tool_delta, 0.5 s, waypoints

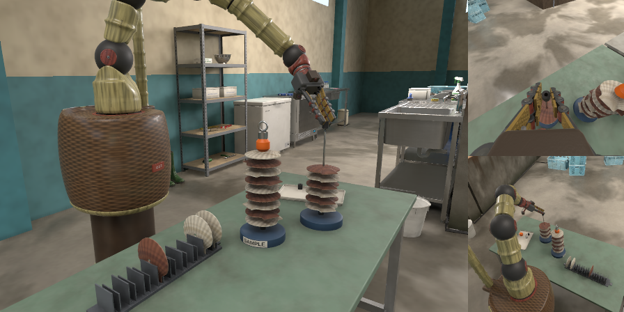R 285 139 1061, 25 71 -66, -93 -1 -37, 18. Base. Camera 490, 0 24 97, 100 2 0

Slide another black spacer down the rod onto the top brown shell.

R459499541500500500491 B500500500
